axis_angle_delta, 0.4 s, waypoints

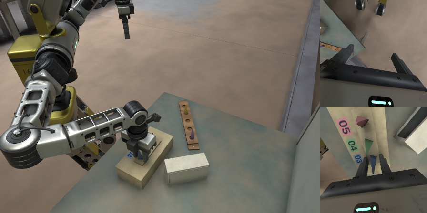R 314 -429 87, 0 0 -100, 74 -67 0, 31. L 330 89 343, 0 0 -100, 0 100 0, 110. Base. Camera 306 -907 728, 13 75 -65, 98 -19 -2

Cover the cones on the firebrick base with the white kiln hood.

right position: 0.1 -0.1 3.7
base: 0.0 0.0 0.0
